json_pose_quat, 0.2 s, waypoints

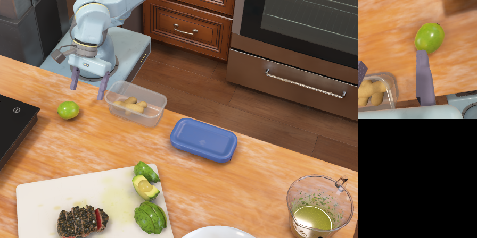R 222 -370 101, -3 -56 -83, -100 6 0, 69. Camera 837 -1274 1244, -22 61 -77, 93 37 3
{"arm": {"position": [0.222, -0.370, 0.101], "rotation": [0.214, 0.656, -0.696, 0.201], "gripper": 0.069}}

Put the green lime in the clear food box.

{"arm": {"position": [0.184, -0.368, 0.086], "rotation": [0.233, 0.558, -0.779, 0.166]}}
